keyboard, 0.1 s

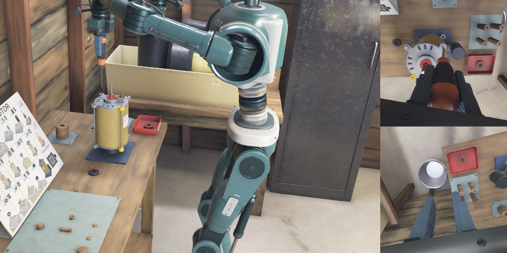R -91 537 1941, 1 100 1, -11 1 -99, 25. L -278 543 1700, 0 100 1, 35 0 94, 29. Base. Camera 921, 3 43 90, 100 -7 0

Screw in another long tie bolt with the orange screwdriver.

L> q12 x28
